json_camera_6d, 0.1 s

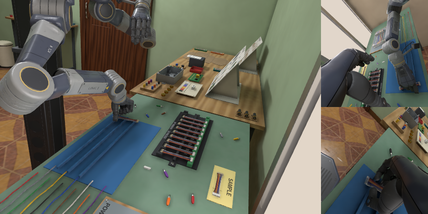R -177 49 956, -12 88 46, 20 -43 88, 8, tips 17 31 106, 18 64 108, 7 43 74, -10 40 66, -21 39 60. L -102 -267 910, -11 98 19, -8 -20 98, 96, tips 15 12 123, 21 -106 124, 4 -106 125, -13 -107 122, -28 -104 102. Base. Camera 490, 12 -89 -44
{"right": {"position": [-0.177, 0.049, 0.956], "rotation": [-0.972, -0.201, 0.122, 0.199, -0.429, 0.881], "gripper": 0.008, "thumb": [0.017, 0.031, 0.106], "index": [0.018, 0.064, 0.108], "middle": [0.007, 0.043, 0.074], "ring": [-0.010, 0.040, 0.066], "little": [-0.021, 0.039, 0.060]}, "left": {"position": [-0.102, -0.267, 0.910], "rotation": [-0.991, -0.093, -0.098, -0.078, -0.201, 0.977], "gripper": 0.096, "thumb": [0.015, 0.012, 0.123], "index": [0.021, -0.106, 0.124], "middle": [0.004, -0.106, 0.125], "ring": [-0.013, -0.107, 0.122], "little": [-0.028, -0.104, 0.102]}, "base": [0.000, 0.000, 0.000]}

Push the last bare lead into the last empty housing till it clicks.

{"right": {"position": [-0.177, 0.049, 0.955], "rotation": [-0.973, -0.195, 0.125, 0.199, -0.425, 0.883], "gripper": 0.002, "thumb": [0.017, 0.035, 0.106], "index": [0.018, 0.059, 0.108], "middle": [0.007, 0.043, 0.074], "ring": [-0.010, 0.040, 0.065], "little": [-0.021, 0.040, 0.060]}, "left": {"position": [-0.102, -0.267, 0.910], "rotation": [-0.991, -0.093, -0.098, -0.078, -0.200, 0.977], "gripper": 0.096, "thumb": [0.015, 0.012, 0.123], "index": [0.021, -0.106, 0.124], "middle": [0.004, -0.106, 0.125], "ring": [-0.013, -0.107, 0.122], "little": [-0.028, -0.104, 0.102]}, "base": [0.000, 0.000, 0.000]}
